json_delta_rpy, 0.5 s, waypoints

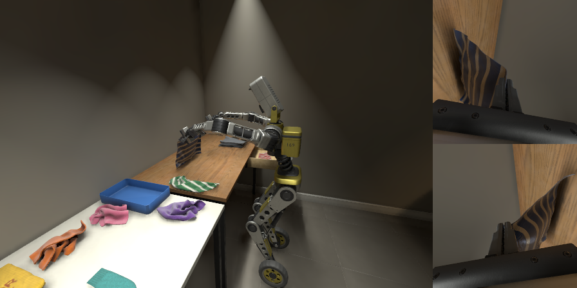R 710 -224 1100, 80 38 -47, -50 -2 -86, 2. L 692 158 1075, 83 -31 -47, 50 3 86, 2. Base. Camera -61 1247 1430, 38 -88 -29, -92 -38 -3

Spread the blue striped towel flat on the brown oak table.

{"right": {"position": {"x": -71.4, "y": -3.5, "z": -16.7}, "rotation": {"roll": -0.3, "pitch": 8.7, "yaw": -0.2}, "grip": 0.00}, "left": {"position": {"x": -70.5, "y": -3.0, "z": -16.7}, "rotation": {"roll": -0.3, "pitch": 8.8, "yaw": 0.0}, "grip": 0.00}}
